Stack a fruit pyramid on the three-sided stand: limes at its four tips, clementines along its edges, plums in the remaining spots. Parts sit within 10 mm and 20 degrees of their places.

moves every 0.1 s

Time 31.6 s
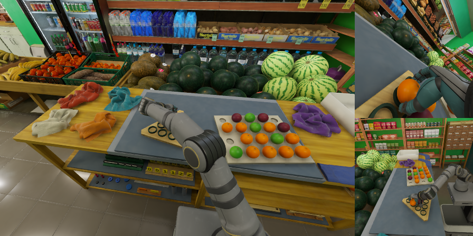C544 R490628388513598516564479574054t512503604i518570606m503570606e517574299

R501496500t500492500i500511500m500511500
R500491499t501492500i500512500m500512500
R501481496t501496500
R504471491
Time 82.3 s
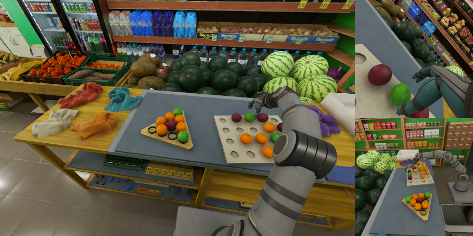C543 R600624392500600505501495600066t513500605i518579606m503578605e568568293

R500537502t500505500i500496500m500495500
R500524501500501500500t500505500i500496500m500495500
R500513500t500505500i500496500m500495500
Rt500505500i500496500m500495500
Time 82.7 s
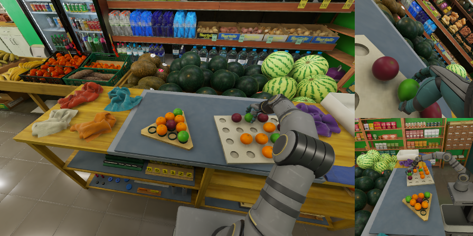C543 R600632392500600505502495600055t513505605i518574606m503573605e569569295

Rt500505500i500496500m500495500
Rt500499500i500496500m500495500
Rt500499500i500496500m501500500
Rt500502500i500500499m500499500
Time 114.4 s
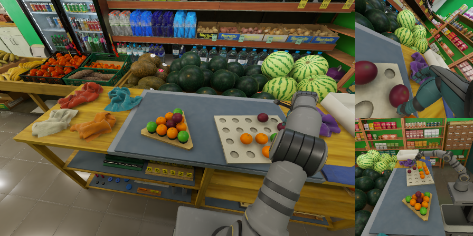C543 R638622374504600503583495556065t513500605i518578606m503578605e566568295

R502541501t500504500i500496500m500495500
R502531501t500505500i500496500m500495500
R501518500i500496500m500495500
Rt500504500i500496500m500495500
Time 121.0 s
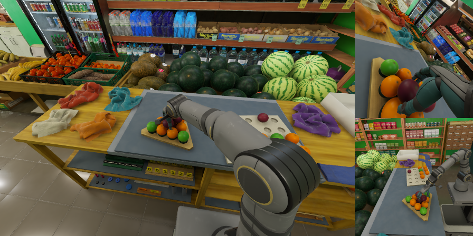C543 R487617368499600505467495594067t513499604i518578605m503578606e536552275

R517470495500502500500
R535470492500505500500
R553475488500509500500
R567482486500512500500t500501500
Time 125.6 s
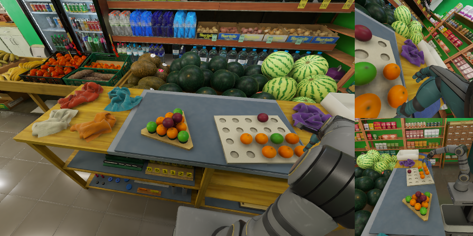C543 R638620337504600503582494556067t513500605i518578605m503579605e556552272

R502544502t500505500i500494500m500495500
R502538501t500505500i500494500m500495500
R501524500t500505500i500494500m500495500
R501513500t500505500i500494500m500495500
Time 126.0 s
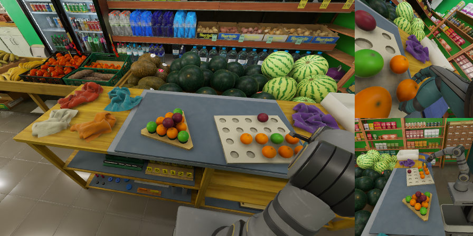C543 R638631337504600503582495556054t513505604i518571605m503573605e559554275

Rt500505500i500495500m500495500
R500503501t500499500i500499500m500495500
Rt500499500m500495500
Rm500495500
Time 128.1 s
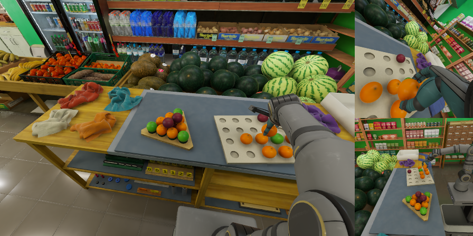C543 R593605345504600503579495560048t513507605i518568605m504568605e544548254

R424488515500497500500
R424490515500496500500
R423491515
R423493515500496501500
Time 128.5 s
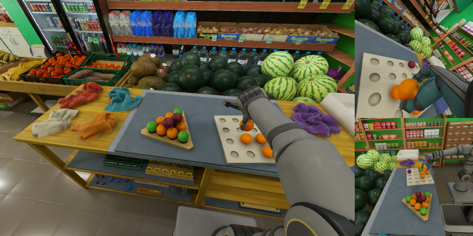C543 R571602350504600504577494563048t513507605i518568605m504568605e542548252

R423495515
R423497514499497500500
R423499515500497500500
R423501515500497500500
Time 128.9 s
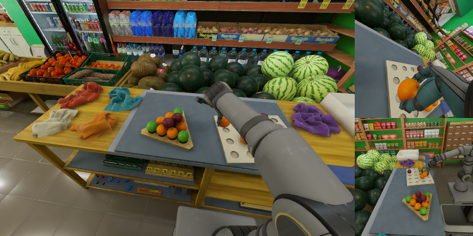C543 R544601355505600503575494566048t513507605i518568605m504568605e541548256

R423503515500497501500
R423505515500497501500
R424509515500497501500t502512499
R426514514500497500500
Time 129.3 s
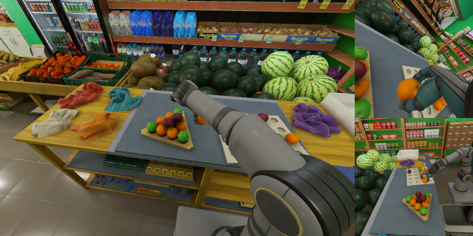C543 R521602359504600503573495568048t513507605i518568605m504568605e538549266

R432520513
R440525511500498500500
R456529508
R470531505
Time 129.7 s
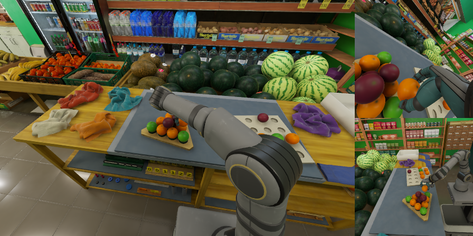C544 R505609360505600503572494569048t514508605i518569605m504568605e534552276

R484528503500499501500
R493523501
R498514501
hold
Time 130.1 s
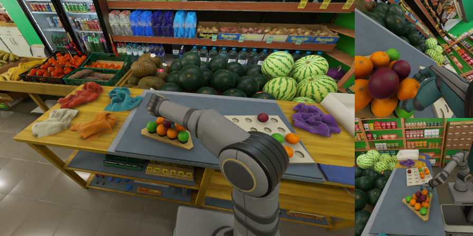C544 R502616361504600503572495569048t514508605i518569605m504568605e533554279

Rt500511499m500497500
hold
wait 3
R502499500
hold
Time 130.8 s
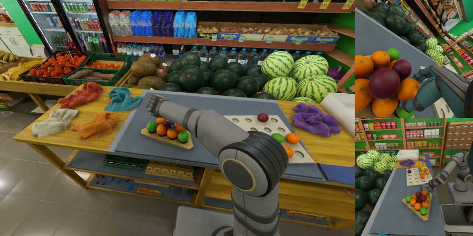C544 R502616361504600503572495570048t514507605i518569605m503568605e532554280

hold
R502499500
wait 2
R501501500t500506500i500496500m500498500
R500502500t501500500i500499500m500499500
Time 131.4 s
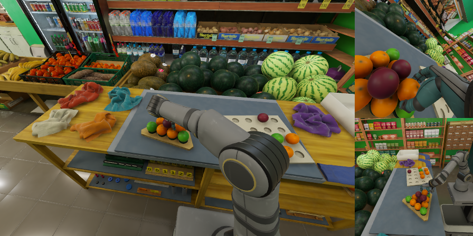C543 R501617363504600503572495570049t514507605i518569605m503568606e531555281

Rt500499500i500501500m500501500
Rt500499500i500502500m500502500
Rt500499500i500502500m500503500
R501499500t500498500i500503500m500503500
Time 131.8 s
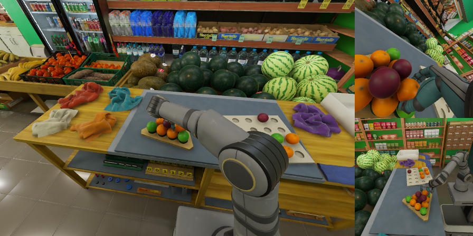C543 R501618363504600503572495570053t514505605i518571605m503570606e531555282

R501494500t499492500i500508500m500509500
R501487500t499491500i500510500m500511500
R507476501t499494500i499508500
R515469503
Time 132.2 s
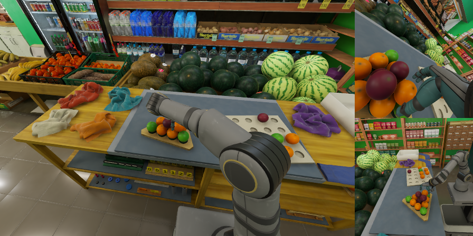C544 R503613361504600503572495570073t513496605i518582605m503581606e533554279

R534469507501501499500
R552474511501502499500
R567482514501502498500
R574488516502503498500
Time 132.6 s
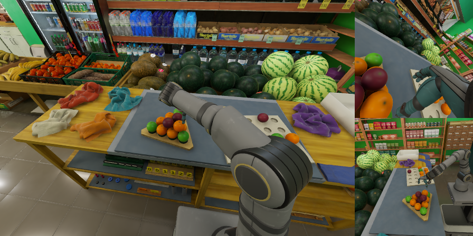C543 R516606366505600504572494569073t513496605i517582605m503582606e535553277

R577493517502503498500
R578496518502504498500
R578499518502504498500
R578500518502504497500
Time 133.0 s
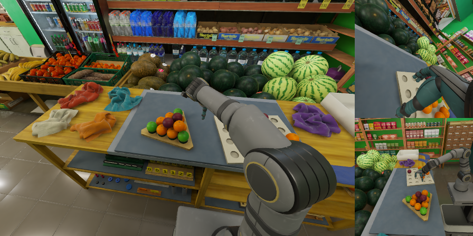C543 R539605372507600506575491566073t513496605i517582605m503582606e539551275

R578502517503504497500
R578503517503504497500
R578504517503504497500
R577505518502504497500e518506515
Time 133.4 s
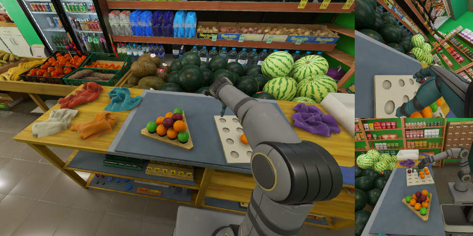C543 R562606377510599508577487562073t513496605i517582605m503582606e543552276

R577507518502504497500
R577508518502504497500
R577510517503503497500
R577511517503503497500
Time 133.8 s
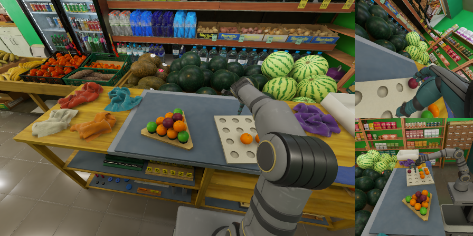C543 R585608382513599509579484559073t513496605i517582605m503582606e549555282

R577513517503503497500
R575515517502503497500
R569517517502503498500
R561519515
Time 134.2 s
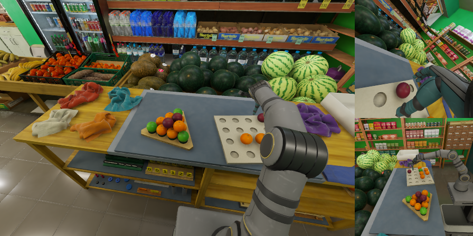C543 R607613388516598511580481556073t513496605i517582605m503582606e556560290

R546519512501502499500
R532518508501501499500
R518512505
R509507502
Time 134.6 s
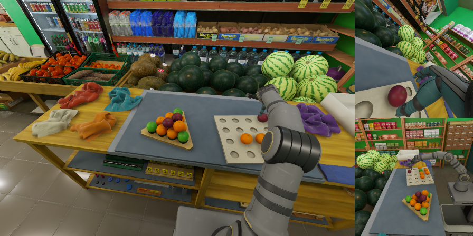C543 R616618390517598511581480555073t513496605i517582605m503582606e561566295

hold
hold
hold
hold
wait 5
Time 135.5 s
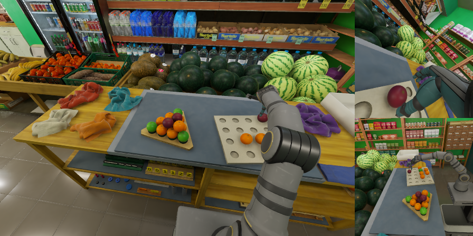C543 R617619391517598512581479555073t513496605i517582605m503582606e561566296

R503519502t500504500i500495500m500496500
R506536504
R507543505t500504500i500496500m500496500
R506537504t500504500i500496500m500496500
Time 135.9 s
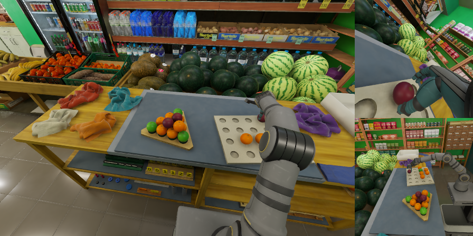C543 R618626391517598512581480555065t513500605i517577605m503578606e562569298

R504524503t500504500i500496500m500495500
Rt500504500i500496500m500495500
Rt500504500i500496500m500495500
Rt500504500i500496500m500495500
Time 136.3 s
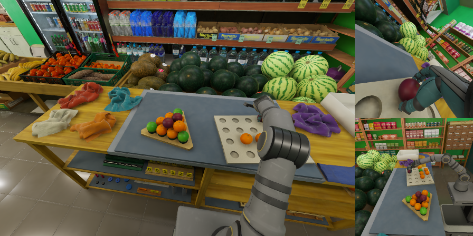C543 R619632392517598512581479555053t513506605i517572605m503571606e562571300

Rt500504500i500496500m500495500
Rt500499500i501500500m500495500
Rt500502500i500499500m500499500
Rt500507500i500496500m500499499
R500499500t500512500i500493500m500498499
R499492499m500497499
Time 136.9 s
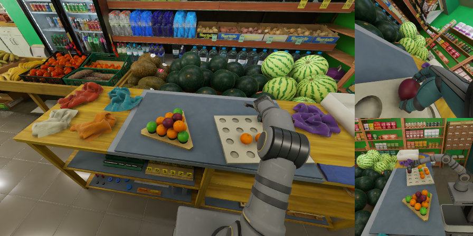C543 R619632392517598512581480555050t513507605i518570606m503570605e562571300

R496484499t500511499i500493499m500495499
R485474498
R472468498500499500500t501510499
R456465497500498500500
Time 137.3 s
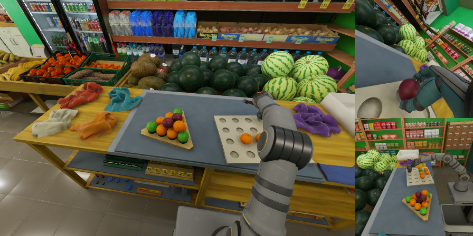C543 R614625392517598512581479555048t513508605i518569605m503569605e560568298

R444466496500497500500
R435468495500497500500e476478479
R430471495500496500500e477480479
R428474495500496500500
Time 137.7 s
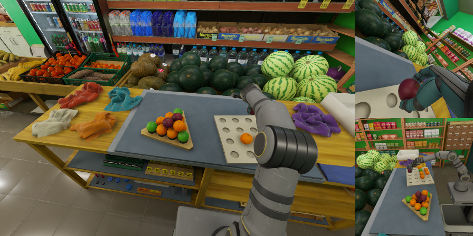C543 R598617391517598513579479558048t513508605i518569605m503569605e553561292

R427477494500496500500
R427479494499496500500
R427481494499495500500
R426482494499495500500
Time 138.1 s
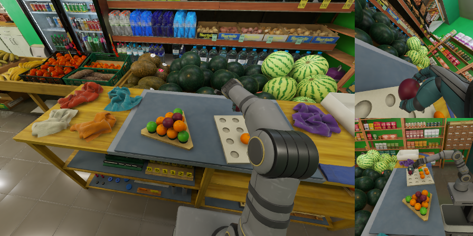C543 R573609389516598513576479562048t513508605i518569605m503569605e547557287

R426483494500495500500
R425484494500495500500
R425485495500495500500
R425487495500495501500
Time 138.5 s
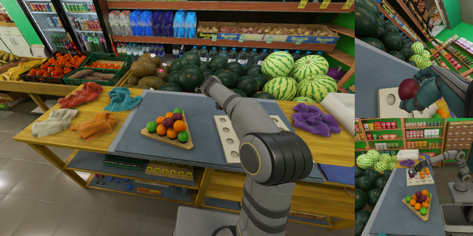C543 R551605387516598514572479566048t513508605i518569605m503569605e541555284

R425488495500495501500
R425490494500495501500
R425490494500495500500
R425492494499495500500
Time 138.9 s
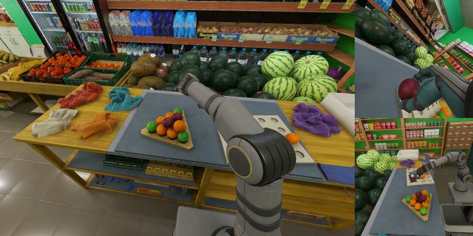C543 R528602385515598515569479569048t513508605i518569605m503569605e536556285

R425494494500495500500
R424496494500496500500
R425499494500496500500
R424503494500496500500
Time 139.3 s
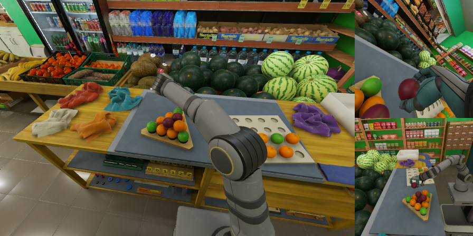C543 R505600384514598515566479572048t513508605i518569605m503569605e528560289

R427509494
R439520495
R453530496500498501500
R472536498
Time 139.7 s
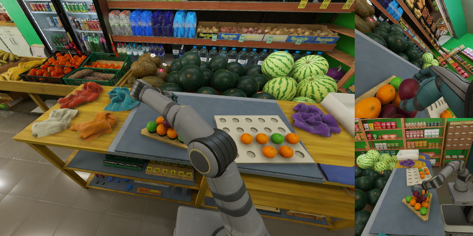C544 R489605380514598516564479574048t513508605i518569605m503569605e520566292

R486537499
R495532500e499505506
R499524499500500500500
R500515500
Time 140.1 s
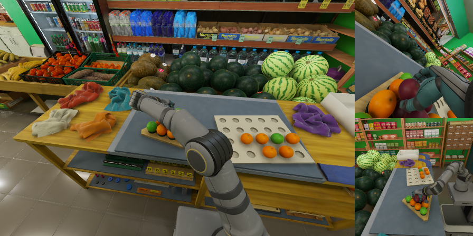C544 R486615380514598516564479574048t513508605i518569605m503569605e518568294

hold
hold
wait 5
R502498500
hold
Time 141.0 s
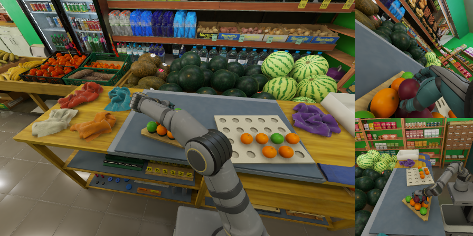C544 R486616380514598516564479574048t513508605i518569605m503569605e518569294

hold
hold
hold
R501502499t500505500i500497500m500498500
R501503499t500501500i500499500m500499500
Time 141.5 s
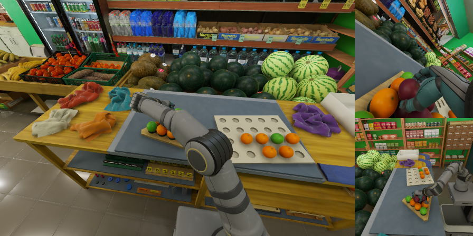C544 R486616380514598516564479574048t513508605i518569605m503569605e519569294

R502503499t500499500i500501500m500501500
Rt500499500i500502500m500502500
Rt500498500i500503500m500503500
R501499500t500498500i500503500m500503500
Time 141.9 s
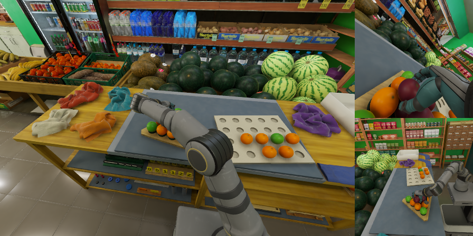C544 R487617380514598516564479574054t513505605i518572605m503571605e519568294

R500494499t500492500i500508500m500509500
R500487498t500491500i500510500m500510500
R504474495m500508500
R512464491500501501500
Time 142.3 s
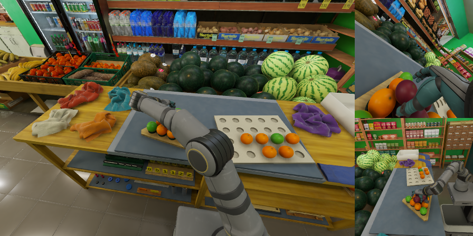C544 R487613379514598516564479574073t513496605i518582605m503581605e519568293

R529458486499502501500
R545460481499503501500
R560466477498503501500
R569474475498503501500
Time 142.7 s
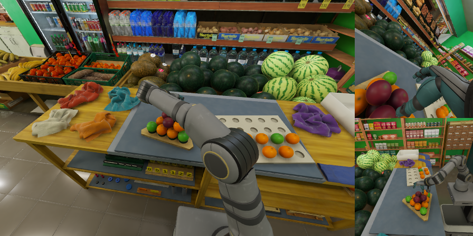C544 R499602374513598515566481573074t513496605i518582605m503582605e526560287

R573482474498504502500
R575488473498504502500
R576493473498505502500
R577496473498505502500
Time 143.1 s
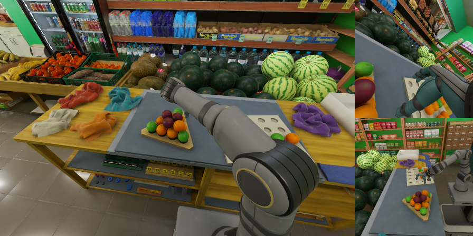C543 R517599369512598513568483571074t513496605i518582605m503582605e535552275

R578499474498505502500
R577501474498505502500
R577503475498505502500
R577505475498505502500
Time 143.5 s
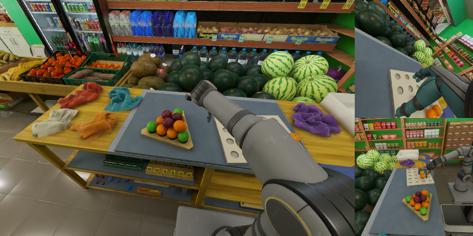C543 R543599360510599510573486567074t513496605i518582605m503582605e540549262

R577506475498505502500
R577508475498505502500
R577509475498505502500
R577510475498505502500
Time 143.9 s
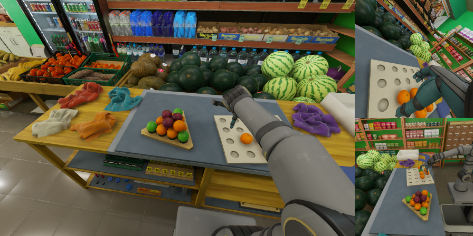C543 R565602353508599508576489564074t513496605i518582605m503582605e542548253

R576512475498505502500
R576513476498505502500
R576515476498505502500
R575516476498505502500
